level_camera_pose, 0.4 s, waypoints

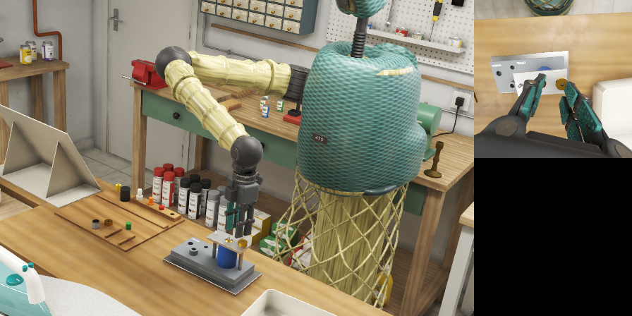R 84 863 1524, 0 100 0, 57 0 -82, 37. Camera 1042, 4 39 92, 100 -9 0
R521716631500600500557500418037

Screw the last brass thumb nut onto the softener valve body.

R504715641499600500589501454040
